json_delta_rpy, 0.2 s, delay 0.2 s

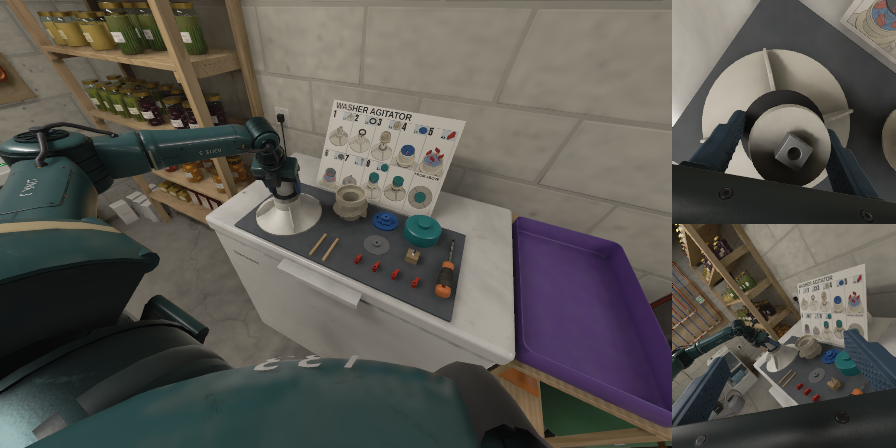R 402 -224 1223, 50 86 -7, 80 -49 -35, 110. L 526 438 956, 35 15 -93, 38 -93 0, 71. Camera 102 39 1356, 63 34 -70, 47 -88 0

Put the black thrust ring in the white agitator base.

{"left": {"position": {"x": 0.1, "y": -0.1, "z": -0.7}, "grip": 0.57}}
